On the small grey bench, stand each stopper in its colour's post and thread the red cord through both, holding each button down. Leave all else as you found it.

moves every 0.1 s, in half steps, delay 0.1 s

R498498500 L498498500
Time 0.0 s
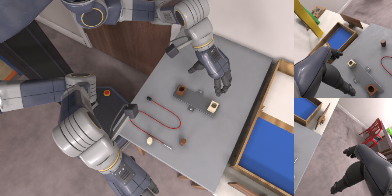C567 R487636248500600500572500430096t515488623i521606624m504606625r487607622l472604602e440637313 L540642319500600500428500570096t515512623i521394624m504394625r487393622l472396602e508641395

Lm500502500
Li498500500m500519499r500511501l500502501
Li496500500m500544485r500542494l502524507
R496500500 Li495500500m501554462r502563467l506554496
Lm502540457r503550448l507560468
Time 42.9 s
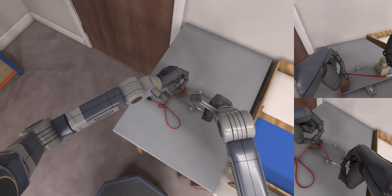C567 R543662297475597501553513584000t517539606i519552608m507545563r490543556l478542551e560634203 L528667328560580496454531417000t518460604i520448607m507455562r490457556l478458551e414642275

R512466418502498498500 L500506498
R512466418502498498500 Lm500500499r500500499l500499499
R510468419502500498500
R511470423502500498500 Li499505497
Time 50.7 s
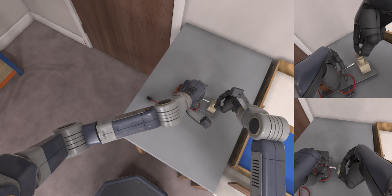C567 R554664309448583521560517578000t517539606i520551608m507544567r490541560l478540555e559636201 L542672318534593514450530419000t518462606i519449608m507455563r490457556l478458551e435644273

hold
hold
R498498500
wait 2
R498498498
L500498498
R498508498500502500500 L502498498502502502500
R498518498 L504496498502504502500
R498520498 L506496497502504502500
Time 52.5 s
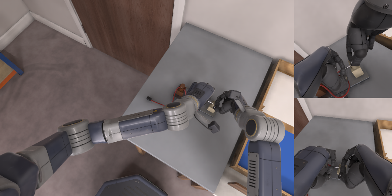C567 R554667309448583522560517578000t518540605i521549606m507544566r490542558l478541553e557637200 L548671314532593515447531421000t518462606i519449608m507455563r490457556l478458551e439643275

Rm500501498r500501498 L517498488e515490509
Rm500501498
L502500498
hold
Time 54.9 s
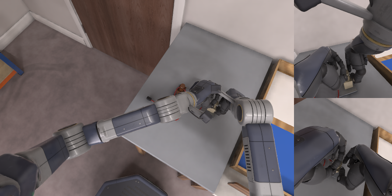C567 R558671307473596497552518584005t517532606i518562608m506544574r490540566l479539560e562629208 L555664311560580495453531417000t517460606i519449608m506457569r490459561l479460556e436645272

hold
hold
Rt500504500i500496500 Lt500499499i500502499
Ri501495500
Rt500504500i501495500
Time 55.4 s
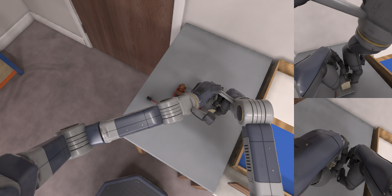C567 R558671307473596497552518584004t517533606i518561608m506544574r490540566l479539560e562629208 L556664310560580496453531417000t517460606i519449608m507457569r490459561l479460555e437645272

Ri501495500 Li501501499
Ri500495500
Rt500501500i500495499
Rt500502500
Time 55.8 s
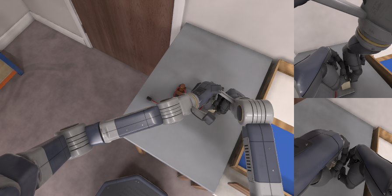C567 R558671307473596497552518584000t517537606i519555608m506544574r490540566l479539560e562629208 L556664310560580496453531417000t517461606i520449608m506457569r490459561l479460555e437645272

Rt500503501i500498500 Li500502499
Rt500500499i500499500
Rt501503497i501495497m500500498r500500498l500500499
Rt501507495i502492494m500500497r500500497l500500497
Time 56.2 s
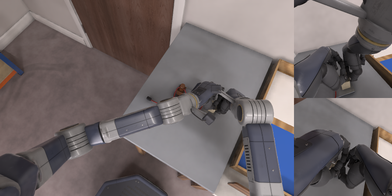C567 R558671307473596497552518584000t517538607i519553608m506544574r490540566l479539560e562629208 L556664310560580496453531417000t517461606i520449608m506457569r490459561l479460555e437645272

Rt501508495i502491494m500500497r500500497l501500497
Rt501509496m500500497r500500497 L498500498
Rm500500497r500500497l501501497 L498506498
Rm500500497r500500497 L498510498
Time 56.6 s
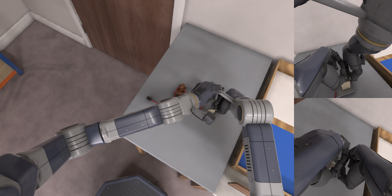C567 R558671307473596497552518583000t518538606i519552607m506544571r490540563l479539557e562629208 L556665310560580496453531417000t517461606i520449608m506457569r490459561l479460555e437645272

Rm500500497r500500497l500500498 L500512498
R502498498m500500497r500501497l500500498 L500514498t500497499i500503498
R511498491 L498512498t501494497i501506496m500499499r500500499l500500499
R523500484m500500497r500501498l500501498 L498510498500500500500t501492496i502508495m500500497r500499497l500500498
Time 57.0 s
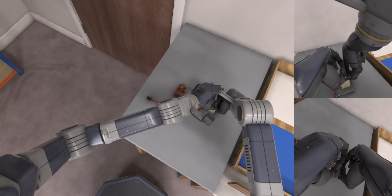C567 R558671307473596497552518584000t518538606i519552608m507544567r490540559l479540554e562629208 L556666310560580496453531417000t518460605i520449607m506457569r490459561l479460555e437645271

R528500481 Lt500493496m500500497
R530500481 Lt500498499i501504498m500500497r499499497l500499498
R537500483500494498500m500501498r499501499l500501499 Lt499501501i500501500m500500497r499499497l500499498
R539500488502488498500 Lm500499500r500500499l500499499
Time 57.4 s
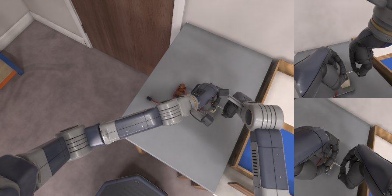C567 R564671304473596497552517583000t518538606i519552608m507544564r490541557l479541552e563630205 L556666310561579496453531417000t518459604i519449607m507456565r490458558l478459553e437645271

R534500499504484496500 Lt499500500i500501499m500500502r500501502l501501501
R523502512504480496500r500502499 Lt500496498i502505497
R520504516504476496500 Lt500494497i502507495m500499500r500499500l501500500
R518504518504476496500 Lm500499498l500499499
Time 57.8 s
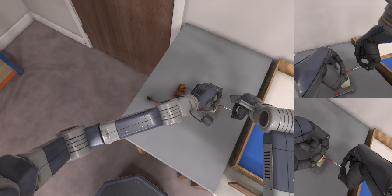C567 R571672303475597496542515589000t518538606i519552608m507545562r490542556l478541551e565629204 L556667310561579496453531417000t519459604i520448607m507456566r490459559l479460553e437645271

R518504516504476496500e510478517 Lt500495497i499506496r500499498
R520502516506476495500 Lt499499499i496501500m500500497r500499498l500500498
R520504516506478495500 Lt499502501i496498501m500500498l500499498
R516506517504478496500 Lt499502501m500500501r500500501l500500501
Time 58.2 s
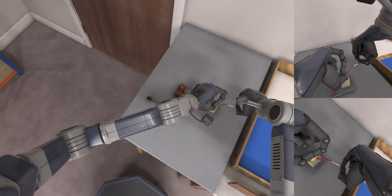C567 R576673307480598494525511596000t518538606i519552608m507545562r490543556l478541551e567624208 L556667310561579496453531417000t519459604i524449606m507455563r490457557l478459552e437645271

R514508517504478496500 Lt499499500i499503499m500501504r500501502
R510514517504480496500 L498504500t500496498i501507496m500501503
R499524514504488498500 L498496500t499495498m500500499r499500500e499494510
R487532511502496498500 L498486500i500506496r499499498l500500499
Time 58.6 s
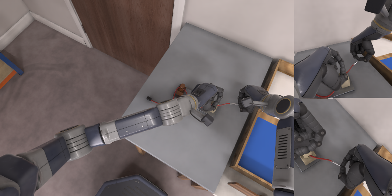C567 R579675311483598493511508599000t518538606i519552608m507545562r490543556l478541551e566621214 L556667310560580496453531417000t519459603i520448607m507456565r490458558l478459552e437645271

R486532505 L496482500t499499500i497501500m500500497l500499498
R492522501 L496482498t499502501i496498501m500499498
R498510498 L498486498i497498501m500500501r500501501l501500501
Lm500500503r500501502l501501502
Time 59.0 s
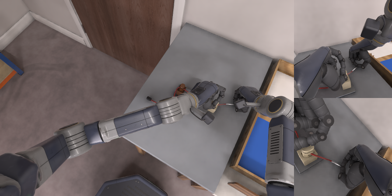C567 R577682313484599494507507599000t518538606i519552608m507545562r490543556l478541551e563622216 L556664311560580496453531417000t517460604i521449607m507455563r489457556l478458551e436644273

Lt500499499i500502499m500501505r500501503l501502503
Lt501495498i501506497m500500503
R498498498 Lt501492496i501508495m500500499r500500499l501500500
Lt501495498i501504497m500500497r500499497l500499498
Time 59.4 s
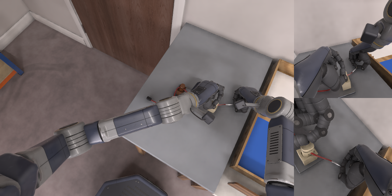C567 R578683313484599494507507599000t518538606i519552608m507545562r490543556l478541551e563622216 L556663311560580496453531417000t517460604i521449607m507456567r490458559l479460554e436644273

Lt500501501i499499501m500500497
Lm500500499r500500499
Li499499500m500500502r500501501l501500501
Lt500499500i500501499m500500503r500501503l501501502
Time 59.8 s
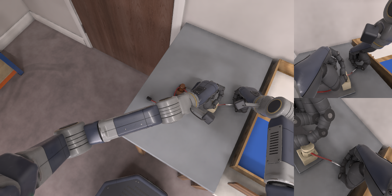C567 R577683313484599494507507599000t518538606i519552608m507545562r490543556l478541551e563622216 L556663311560580496453531417000t517461605i520448607m507456564r490458557l478459552e436644273

Lt501495498i501504497
Lt501492496i501508495m500500499r500499500l501500500
Lt501495497i501505497m500500497r500499497l500499498
Lt501500500i500501500
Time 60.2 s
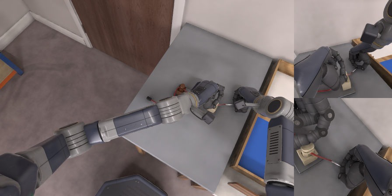C567 R577683313484599494507507599000t518538606i519552608m507545562r490543556l478541551e563622216 L556663311560580496453531417000t517460605i520449607m507456566r490458559l479460554e436644273

Lt500501500i500501500r500500499
Li499500500m500500502r500500501l500500501
Lm500500503r500501502l500501502
Lt500499499i500501499m500500503r500501503l501501502
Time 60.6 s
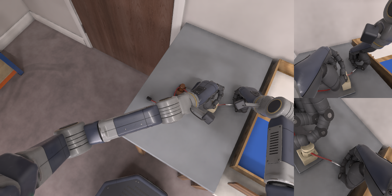C567 R577683313484599494507507599000t518538606i519552608m507545562r490543556l478541551e563622216 L556663311560580496453531417000t517461605i520449607m507456564r490458557l478459552e436644273

Lt501495497i501504497
Lt502492496i501507495m500500499r500499499l500499500
Lt501496499i500504498m500500497r500499497l500499498
Rt501506497i501494496 L494494501t500501501i499500501
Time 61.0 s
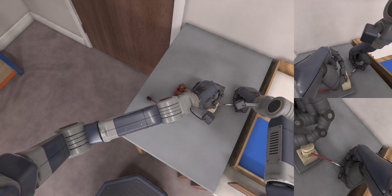C567 R577683313484599494507507599000t518538606i519552608m507545562r490543556l478541551e563622216 L556663311560580496453531417000t517460604i520450606m507456567r490458560l479460554e436644273

Rt500501499i500498499 L483482508m500500499r500500499
Rt500499500i500501500 L465470515i500499500m500500501r500500501l500500501
Rt500497500i500503500 L443464517t501504500i500495500m500501503l501501502
Rt500496500i499504500 L425466515t500509501i499488501m500501507r500501504l501502506
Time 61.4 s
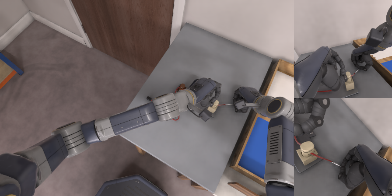C567 R577683313484599494507507599000t517538606i519552608m507545562r490543556l478541551e563622216 L552660313560580496453531417000t517461605i519449607m507456565r490458558l478459552e434644273

Rt500493501i499509500m500499502r500499502l500499501 L415472512t500511503i498487501m500501508r500503505l500501503e440510484
R498492498t500496500i499507500m500499507r500498503l500499503 L409476511t500507501m500500506r500501506l500501502
R498470498t500496500i499508500m500499509r500498507l500499503 L408480509r500500505l500500502
R498450496m500499507r500500504l501499505 L410482506r500500502l501501503
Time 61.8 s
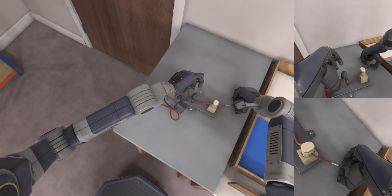C567 R577682313484599494507507599005t517532606i518560608m507544565r490542558l478541552e563622216 L534653316561579496454531417010t517471607i518435608m507457573r490460563l478461556e421647268

R497438486m500500505r500500503 L412482506r500500501l500500502
R491434471r500500502l500500503 L420484507l500500501e465504469
R483436447l500500502e525508449 L440486504t500499500i500501499
R479440430r500500502l500500502e524514437 L462492502
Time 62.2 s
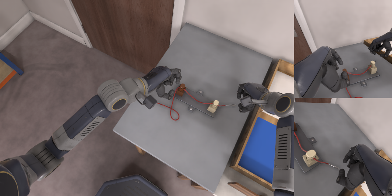C567 R576670310485599494507507599009t517530606i517565608m507543573r490541563l479540557e567622211 L515649318561579496454531417011t517472606i518434608m507457574r490460566l479461559e412650258

R479444424 L482496500
R480448432r500500502
R483460447498498502500m499500501r500499501
R487474465r500499501l501499501
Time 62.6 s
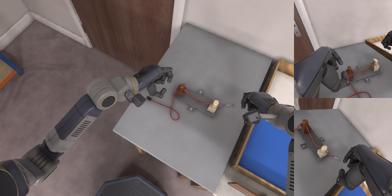C567 R573658297485599495508506599010t517530606i517565608m507544573r490541565l478540559e571626198 L510648318561579496453531417010t517471606i518435607m507457574r490460566l478461559e410650256

R492488483
hold
hold
hold
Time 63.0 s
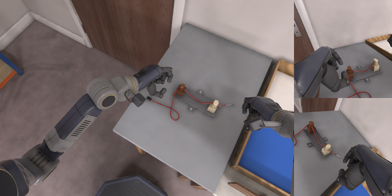C567 R571654291484599494507507600009t517530606i518565608m506543574r490540566l479539560e571626195 L510648318560580496453531417010t517471606i518435607m507457574r490460566l479461559e410650256

hold
hold
hold
hold
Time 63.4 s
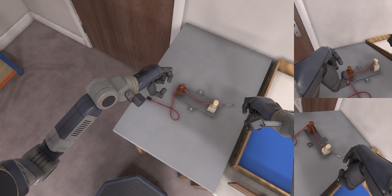C567 R571654291484599494507507599010t517530606i518565608m506543574r490540566l479539560e571626195 L510648318560580496453531417010t517471606i518435607m507457574r490460566l479461559e410650256

hold
hold
hold
hold
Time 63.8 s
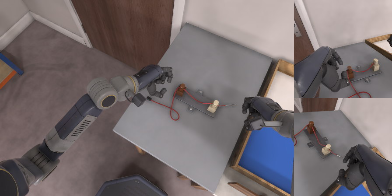C567 R571654291484599494507507599010t517530606i518565608m506543574r490540566l479539560e571626195 L510648318560580496453531417010t517471606i518435607m507457574r490460566l479461559e410650256

done
